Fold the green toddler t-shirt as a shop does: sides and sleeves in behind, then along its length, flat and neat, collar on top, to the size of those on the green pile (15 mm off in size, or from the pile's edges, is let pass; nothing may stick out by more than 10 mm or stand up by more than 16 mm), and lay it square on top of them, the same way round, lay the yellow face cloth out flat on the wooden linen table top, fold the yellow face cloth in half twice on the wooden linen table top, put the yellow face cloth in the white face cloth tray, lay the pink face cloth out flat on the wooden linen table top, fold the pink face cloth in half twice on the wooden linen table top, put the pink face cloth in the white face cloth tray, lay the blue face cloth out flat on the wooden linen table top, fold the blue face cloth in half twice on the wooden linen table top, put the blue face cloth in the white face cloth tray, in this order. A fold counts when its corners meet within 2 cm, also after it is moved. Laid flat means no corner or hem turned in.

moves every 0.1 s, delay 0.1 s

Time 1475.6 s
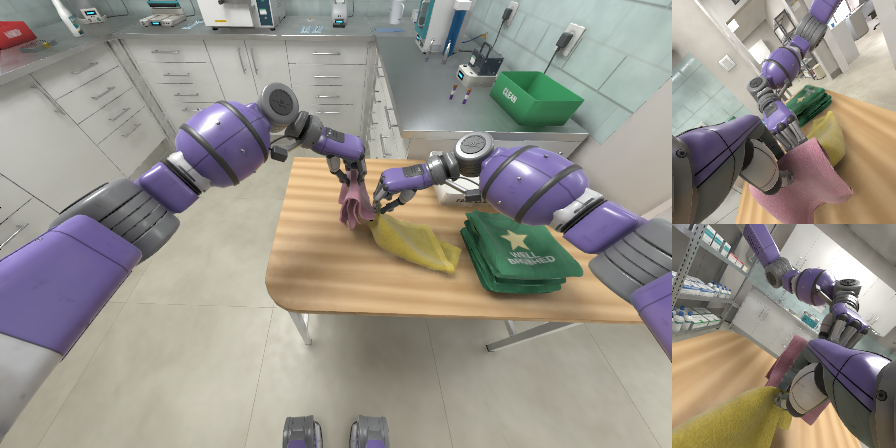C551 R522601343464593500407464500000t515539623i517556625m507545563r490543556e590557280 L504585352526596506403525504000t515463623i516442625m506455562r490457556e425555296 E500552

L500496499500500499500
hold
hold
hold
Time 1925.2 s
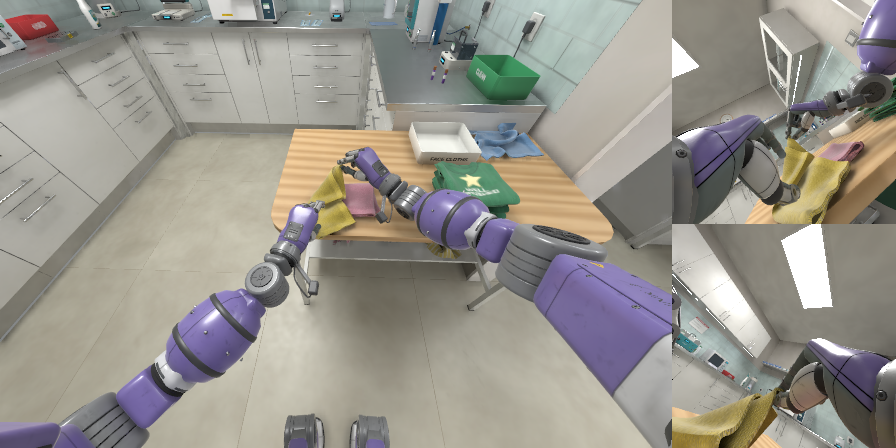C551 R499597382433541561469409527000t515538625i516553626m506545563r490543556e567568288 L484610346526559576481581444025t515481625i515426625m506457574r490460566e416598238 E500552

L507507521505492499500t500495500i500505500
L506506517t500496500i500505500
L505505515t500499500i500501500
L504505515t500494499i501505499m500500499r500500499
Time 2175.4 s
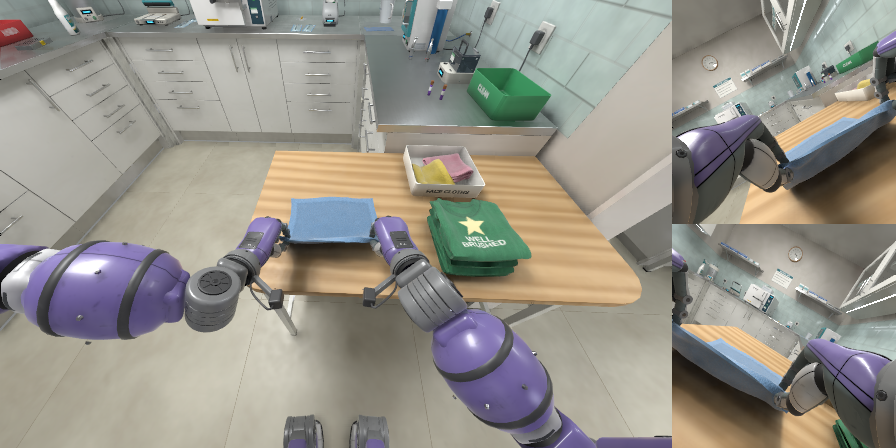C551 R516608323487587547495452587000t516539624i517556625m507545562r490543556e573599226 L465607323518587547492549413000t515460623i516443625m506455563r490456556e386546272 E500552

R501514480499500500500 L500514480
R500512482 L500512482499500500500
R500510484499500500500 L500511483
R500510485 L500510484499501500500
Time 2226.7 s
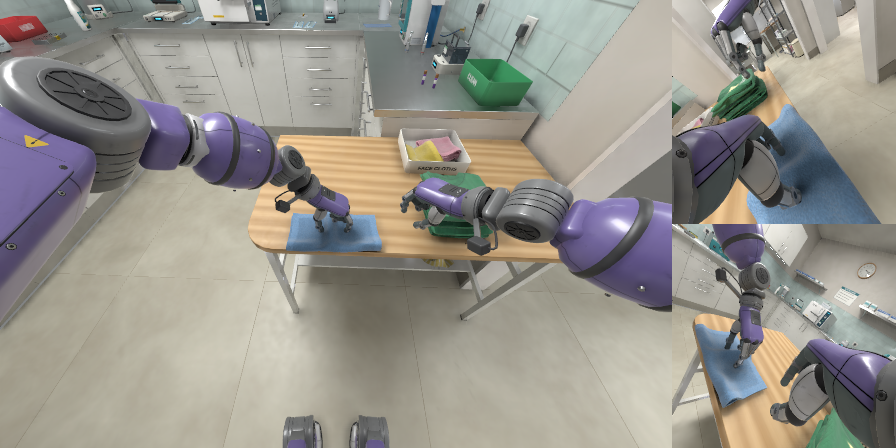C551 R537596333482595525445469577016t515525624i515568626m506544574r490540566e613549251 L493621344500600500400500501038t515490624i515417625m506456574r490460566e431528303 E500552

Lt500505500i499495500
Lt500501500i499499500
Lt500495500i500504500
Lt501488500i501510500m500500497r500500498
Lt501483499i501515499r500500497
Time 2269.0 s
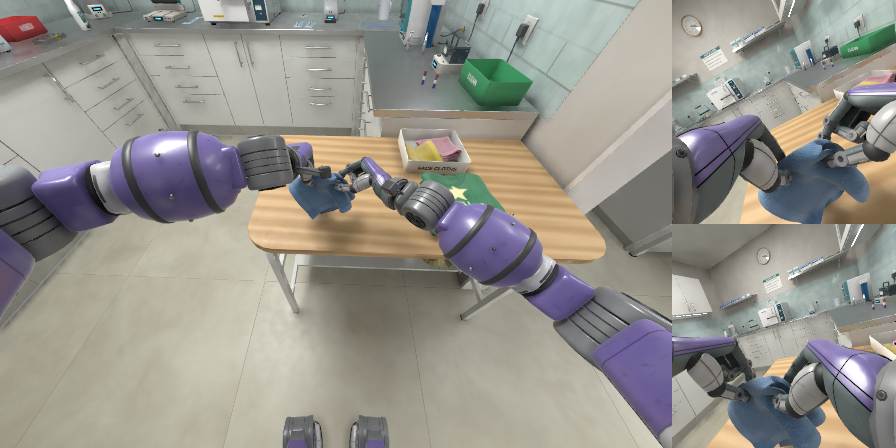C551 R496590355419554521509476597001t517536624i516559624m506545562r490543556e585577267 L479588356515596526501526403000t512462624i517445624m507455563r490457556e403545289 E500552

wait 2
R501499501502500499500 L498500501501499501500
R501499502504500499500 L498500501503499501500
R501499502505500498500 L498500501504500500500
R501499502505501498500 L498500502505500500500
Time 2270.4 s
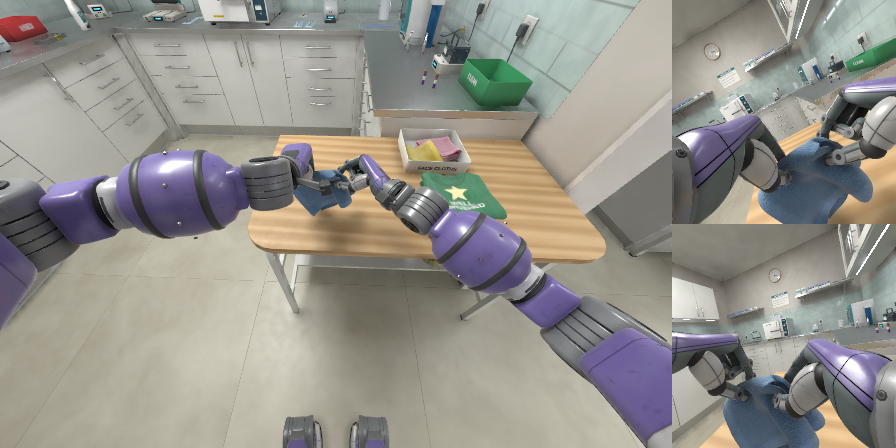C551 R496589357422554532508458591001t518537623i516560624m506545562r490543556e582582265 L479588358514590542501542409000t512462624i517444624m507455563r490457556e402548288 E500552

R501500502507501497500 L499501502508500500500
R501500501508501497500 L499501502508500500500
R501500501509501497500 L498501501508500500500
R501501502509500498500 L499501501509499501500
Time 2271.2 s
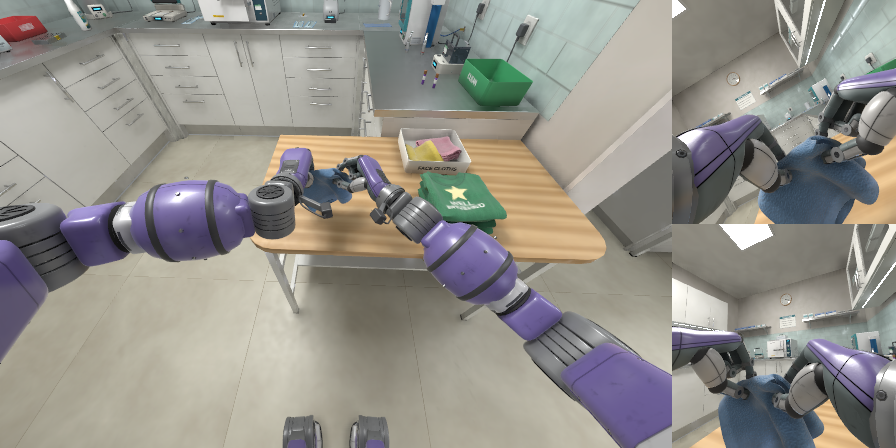C551 R496589359426551544504438578000t518537623i516560624m506545562r490543556e577587261 L479588360513578561501562421000t513461623i517443625m507455563r490457556e402555285 E500552

R501502502511501500500 L499503501511500500500
R501503501511501499500 L499503501512500500500
R501502501511500499500 L499503501512500500500
R501502501511500500500 L499504501511500500500
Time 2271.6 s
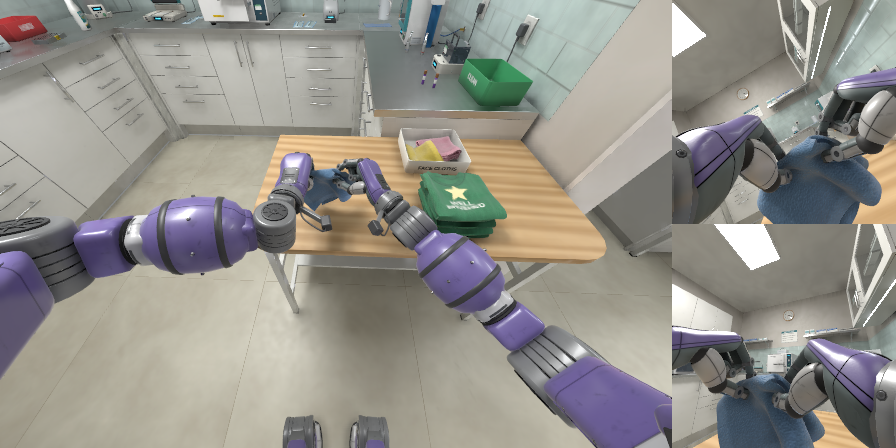C551 R496589360427544552504427568000t519538623i516560624m506545562r490543556e572592258 L479588361513568572501573431000t513460623i517443625m507455563r490457556e403559283 E500552

R501503501511500500500 L499504501511500501500e504508498
R501503501511500499500 L499504501512500501500e505508499
R501504501512500499500 L499504501512499500500e506510498
R501504500512500500500 L499505501512499500500e507511497
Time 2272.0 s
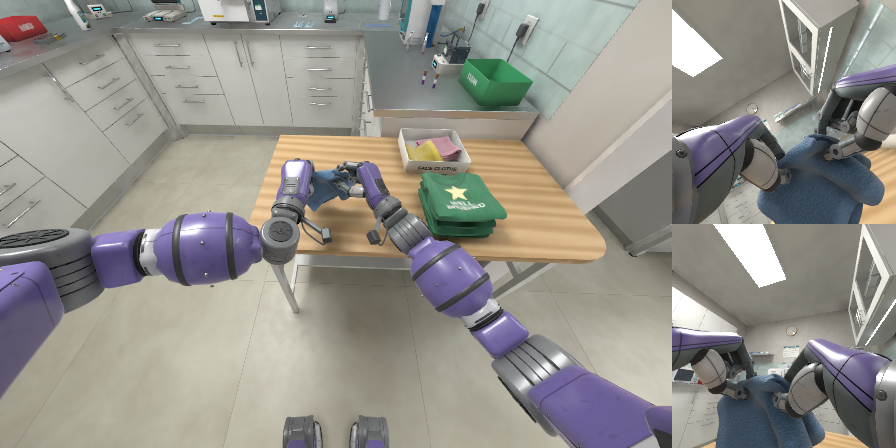C551 R496590360427536558503417556000t519538623i516560625m506545562r490543556e567595256 L479589361513556582500583444000t513460623i517443625m507455563r490457556e404562282 E500552

R501504500511500500500 L499505500512500500500
R501504499510500499500e484506496 L499506499510500500500
R501505498e488505496 L499506499506500500500
R500506497503500500500e494503496 L499506498503500500500
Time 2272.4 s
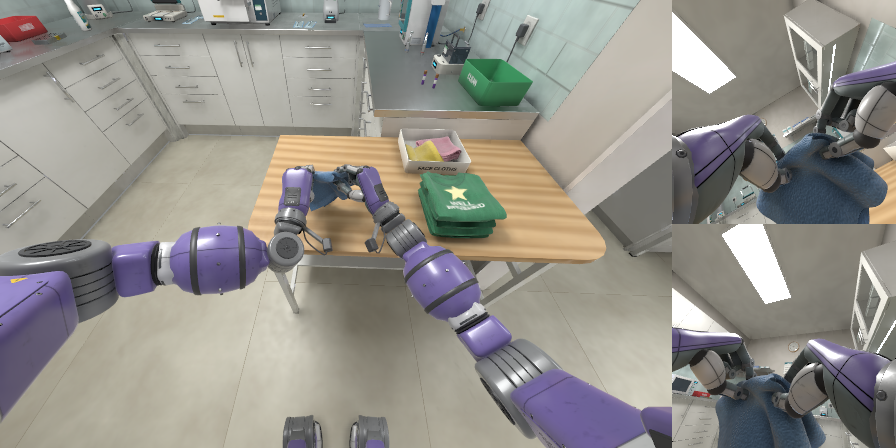C551 R496591361427528563502409542000t519538623i516560625m506545562r490543556e560597255 L479591362512543589500590457000t513460623i517442625m507455563r490457556e407567281 E500552

R501507495 L499507496
R501510493 L499510494
R501510492 L499511492
R501511491 L500511491
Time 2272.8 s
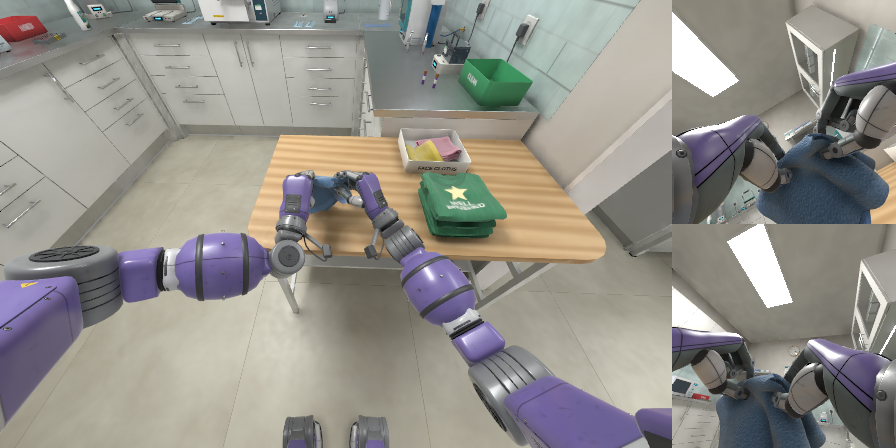C551 R496594359427526563502408540000t519538623i516560625m506545562r490543556e559598253 L479594360513541590500591459000t513459623i517442625m507455563r490457556e408569280 E500552

R501511490 L500511490
R501512489 L500511490
R501510490 L499511490
R501510490 L499510491
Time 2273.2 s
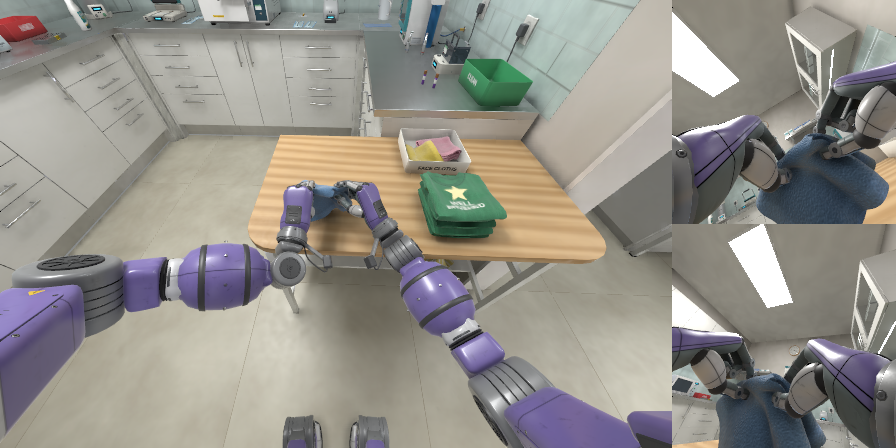C551 R496599355427526563502408540000t519538623i516560625m506545562r490543556e558600249 L479598356513541591500591459000t513459623i517442625m507455563r490457556e408571278 E500552

R501509491 L499509491
R501509491 L500509491e501503498
R501509490 L500509491e501502499
R501509490 L500509491
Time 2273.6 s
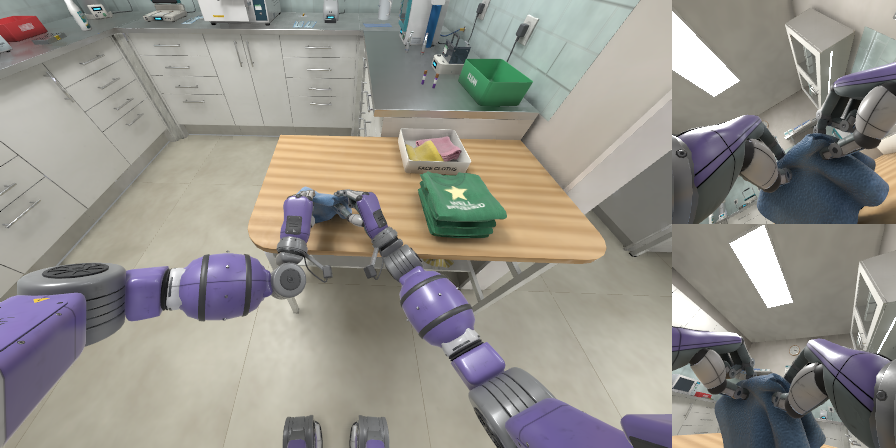C551 R496603351427526563502408540000t519538623i516560625m506545562r490543556e557601245 L479603352513541591500591459000t513459623i517442625m507455563r490457556e408573276 E500552

R501508490 L499509490
R501508490 L499508490
R501507490 L499508490
R501508490 L500508490
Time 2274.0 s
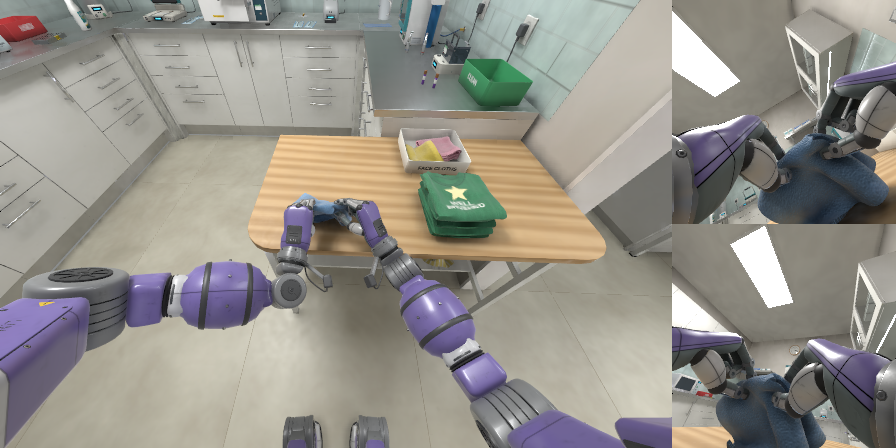C551 R496606347427526563502408540000t519538623i516560625m506545562r490543556e557602242 L479606348513540591500591459000t513459623i517442625m507455563r490457556e408575275 E500552

R501507490 L500507490
R501507490 L499507490
R500506490 L499507491
R500506491 L499506491
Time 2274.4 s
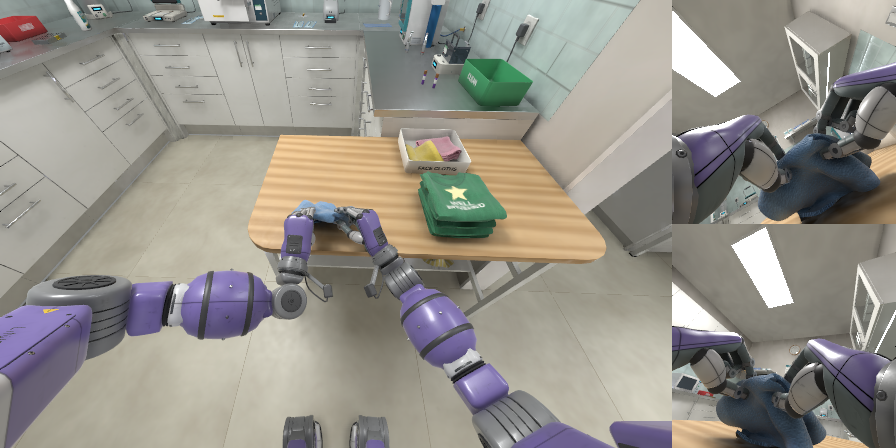C551 R496609343427526563502408540000t519538623i516560625m506545562r490543556e557602239 L479609344513541591500591459000t513459623i517442625m507455563r490457556e408577273 E500552

R501506491 L500506492
R501506491 L500506492
R501505492 L499505492
R500505492 L499505492
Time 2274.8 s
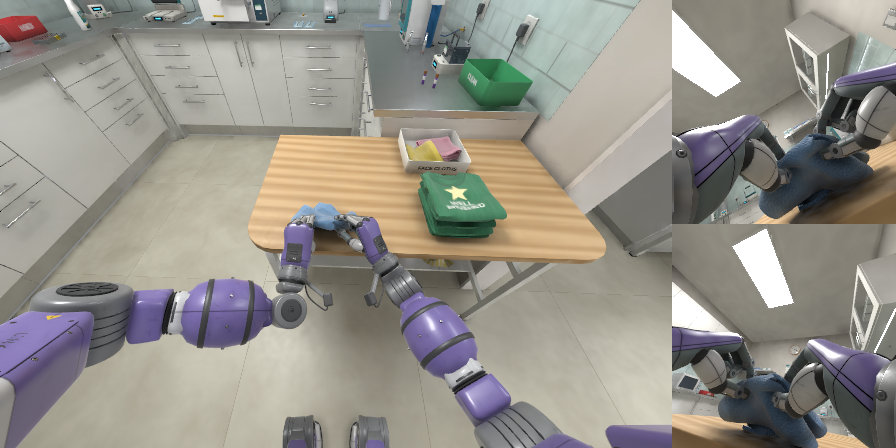C551 R496612339427526563502408540000t519538623i516560625m506545562r490543556e557603235 L479611340513541591500591459000t513459623i517442625m507455563r490457556e409579271 E500552

R500505492 L499505492
R501504492 L500505493
R501504493 L500504493e501501500
R501504493 L499504493
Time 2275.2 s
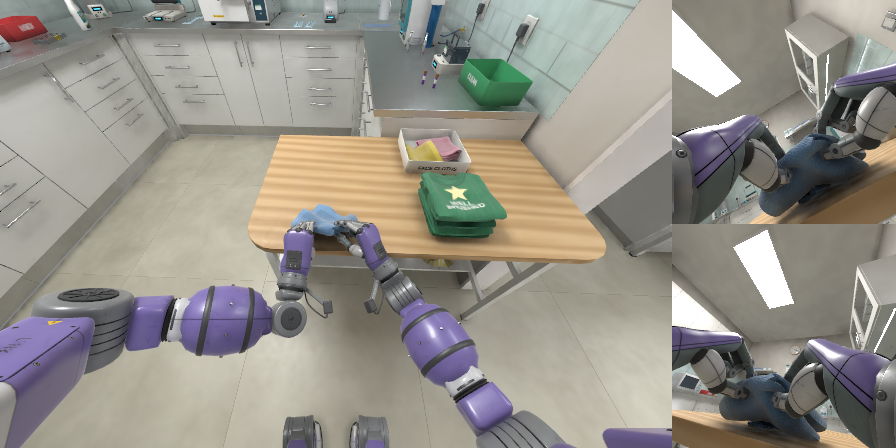C551 R496614336427526563502408540000t519538623i516560625m506545562r490543556e557603232 L479613337513541591500591459000t513459623i517442625m507455563r490457556e409580270 E500552

R501504493 L499504494
R501503493 L499504494
R501503494 L500503494
R501503495 L499503495
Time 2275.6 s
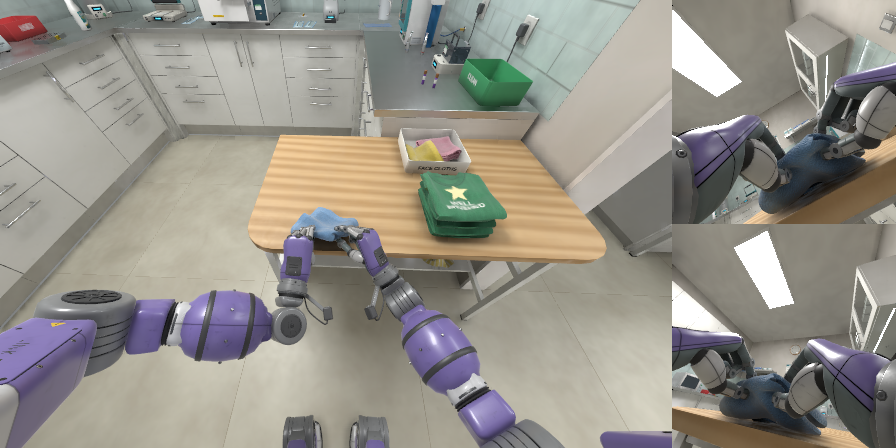C551 R496615334427526563502408540000t519538623i516560625m506545562r490543556e557603231 L479615335513541591500591459000t513459623i517442625m507455563r490457556e409580269 E500552

R501503495 L499503495
R500503495 L499503495
R500502495 L499503495
R501502496 L500502496
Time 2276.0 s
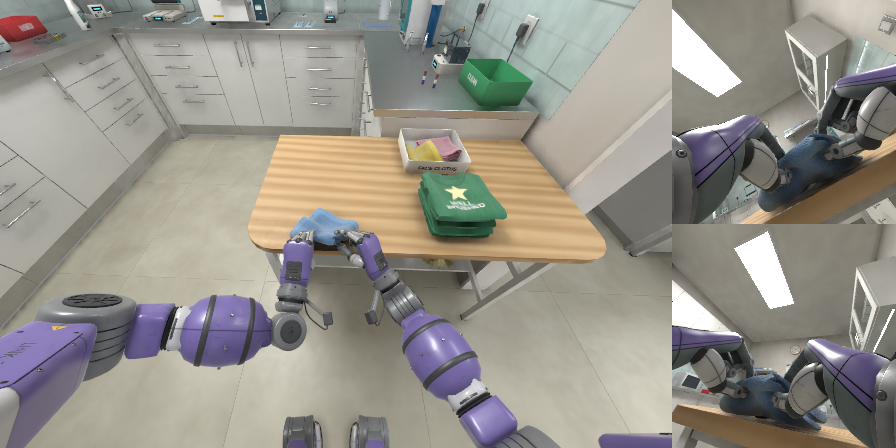C551 R496616331427526563502408540000t519538623i516560625m506545562r490543556e557603229 L479616332513541591500591459000t513459623i517442625m507455563r490457556e409581268 E500552

R501501497 L500501498
hold
hold
hold
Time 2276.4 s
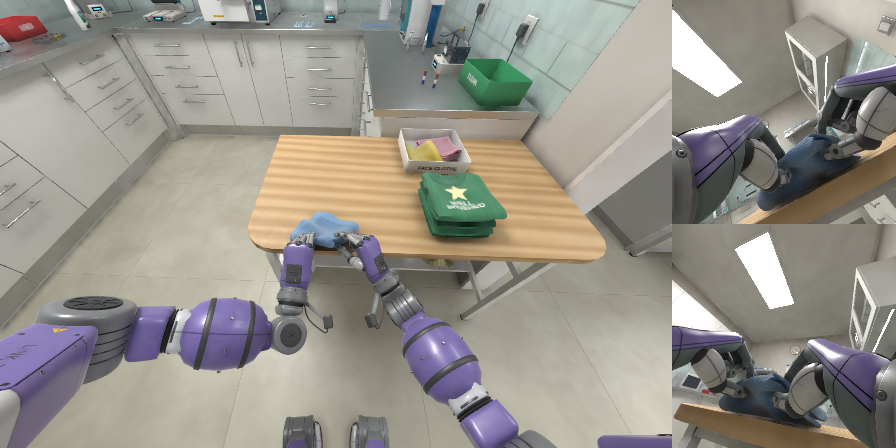C551 R496617330427526563502408540000t519538623i516560625m506545562r490543556e557603228 L479616331513541591500591459000t513459623i517442625m507455563r490457556e409582268 E500552

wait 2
R501499502 L499502502
R501499503 L499503503
R501499503 L499501503
L499499502
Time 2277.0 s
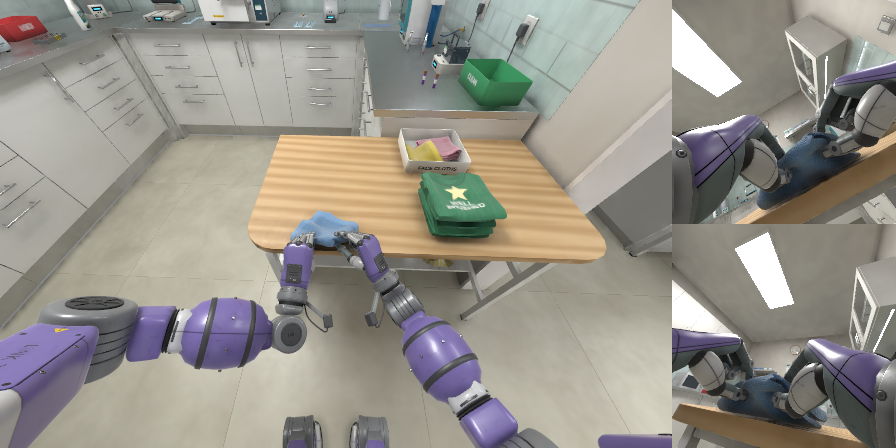C551 R496617331427526563502408540000t519538623i516560625m506545562r490543556e557603229 L479617332513540591500591459000t513459623i517442625m507455563r490457556e409582268 E500552

R501498501 L499498502t503492498i501510497m499500502r500501502
R501497501t498508498i502489497 L499498502t502501500i499502499m499501507r500501505
R501497501t497506498i501491497 L499498502t502507501i499497500r500502509
R500497501t497505499i501492498 L500498501t502507501i499497500m500500508r500502508
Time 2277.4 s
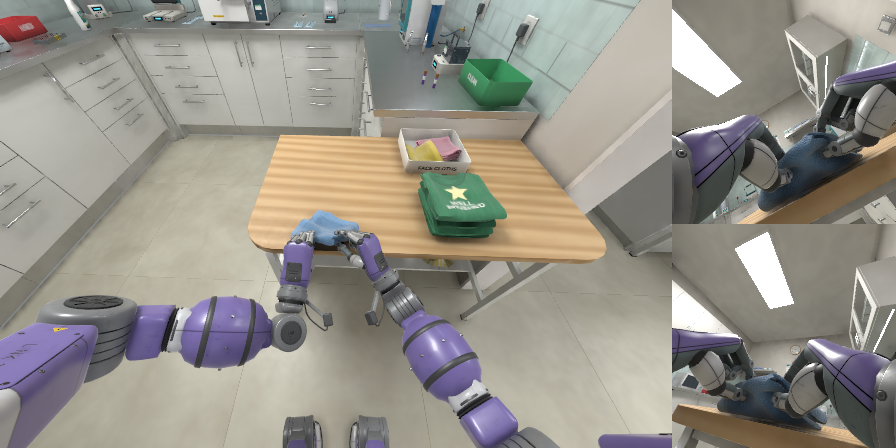C551 R496616331427526563502408540000t519538623i516560625m506545562r490543556e557603229 L479616333513541591500591459000t514461624i516442625m506456567r490458559e409582268 E500552

R500497501t497502499i501494498m500500502r500499502 L500498501t501509501i499494501m500500505r500501505
R500497501t496496501i500499500m500499507r500499505 L500497501t500505500i499497500
R500498501t497491501i500505500m500499507r500500507 L500497501t499505500i499496500m500500502
R500498501t497493501i499503501m500499509r500500507 L501498501t500502500i500499500
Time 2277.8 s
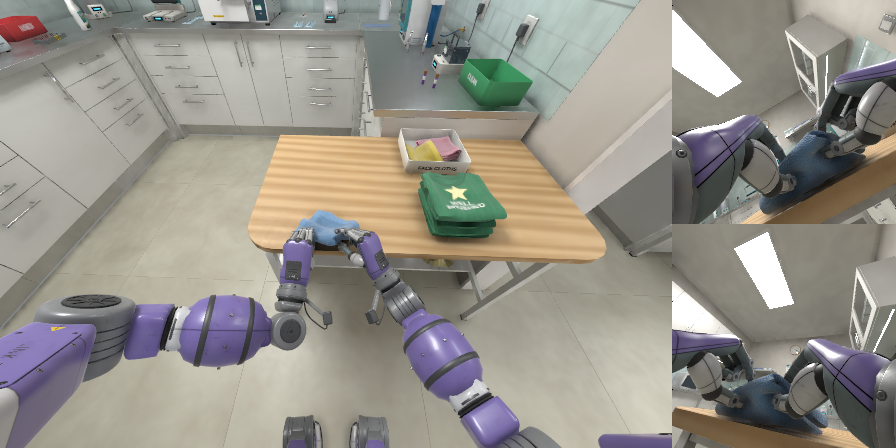C551 R496615332427526563502408540003t517534624i515561625m507544567r490542559e557603229 L479615333512541591500591459009t515470624i515437625m506457573r490460566e409581268 E500552

R500498501t498491500i500507500r500499505 L501498501t500504500i500496500
R500498501t499496500i500502500m500499503r500498503 L500498501t500502500
R500498501t500495500i500505500m500500502 L500498501t500505500i500495500
R500498500 L500498500
